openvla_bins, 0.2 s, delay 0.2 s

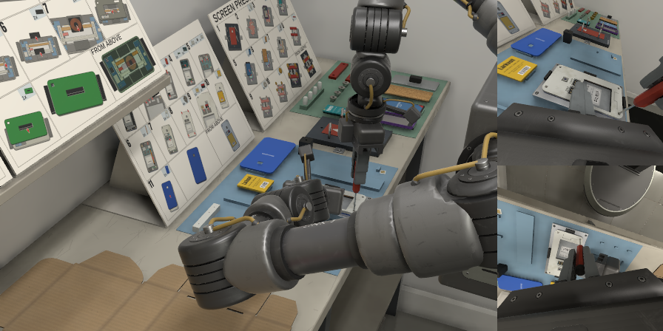R 208 17 1469, -3 87 49, 12 49 -87, 14. L 137 54 1536, 19 -5 98, 97 15 -18, 0. Base. Camera 823, 4 -87 -49

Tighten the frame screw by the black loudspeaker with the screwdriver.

128 127 128 131 59 89 1 128 128 128 128 128 128 0 128 128 128
